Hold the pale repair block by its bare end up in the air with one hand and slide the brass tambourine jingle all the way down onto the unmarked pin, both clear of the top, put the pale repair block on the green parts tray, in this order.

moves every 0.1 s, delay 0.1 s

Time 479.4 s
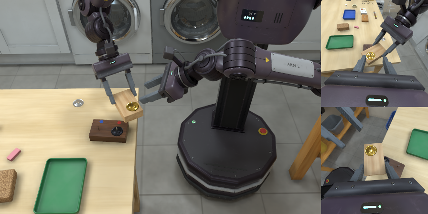C548 R469673415530575442411501454059e492561449 L488657408422561515519500598050e612639405

R468506461499512500500 L543486493
R466506459500513500500 L533490495
R466505458500513501500e490514494 L522493497
R466506458499514501500e489515494 L511496499
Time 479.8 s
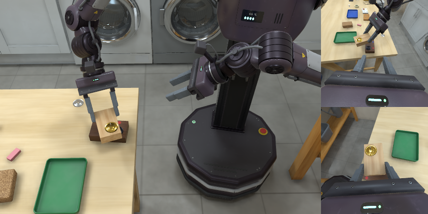C548 R455676397521575438405501470059e488566447 L505651404422561515519500598050e625641402

R465506459499514500500e493521486
R465508460499514500500e500529475
R468511461499513501500e505535470
R473514465499513501500e506536473
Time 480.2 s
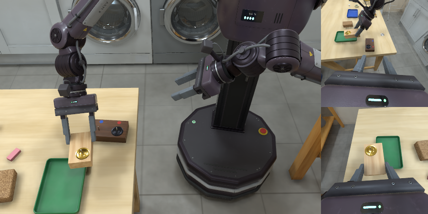C548 R440680379507575434400501490059e486575441 L508650404422561515519500598050e627641401

R477516471500512501500e504536478
R483514480500509501500e503530484
R490510488499506500500e503524488
R496504496
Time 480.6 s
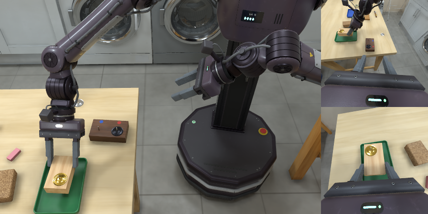C548 R429687365496575434400501507059e488589432 L508651403422561515519499598050e627641401

R500500500
R501498501500500501500
hold
hold
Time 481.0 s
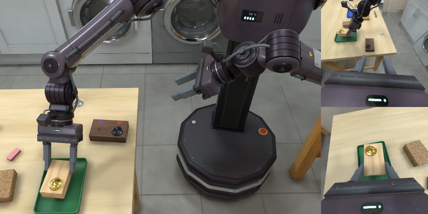C548 R428689364494575434400501509059e489592430 L508650404422561515519500598050e627641401

R501503501501500500500
R501508500e500514495
R501512500502500500500e503520492
R502513500e503521492
